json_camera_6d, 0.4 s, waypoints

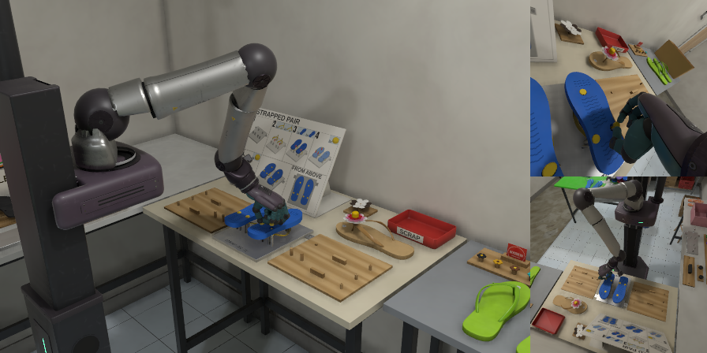R 20 142 1571, 3 92 38, 98 5 -20, 2, tips 18 34 107, 18 57 107, 7 44 65, -10 42 58, -22 41 53. Base. Camera 800, -3 -92 -38
{"arm": {"position": [0.020, 0.142, 1.571], "rotation": [0.207, -0.379, 0.902, 0.978, 0.049, -0.204], "gripper": 0.002, "thumb": [0.018, 0.034, 0.107], "index": [0.018, 0.057, 0.107], "middle": [0.007, 0.044, 0.065], "ring": [-0.010, 0.042, 0.058], "little": [-0.022, 0.041, 0.053]}, "base": [0.000, 0.000, 0.000]}

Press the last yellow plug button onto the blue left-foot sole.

{"arm": {"position": [0.019, 0.154, 1.575], "rotation": [0.209, -0.378, 0.902, 0.977, 0.049, -0.206], "gripper": 0.000, "thumb": [0.018, 0.037, 0.105], "index": [0.019, 0.053, 0.105], "middle": [0.007, 0.044, 0.065], "ring": [-0.010, 0.042, 0.058], "little": [-0.021, 0.040, 0.053]}, "base": [0.000, 0.000, 0.000]}
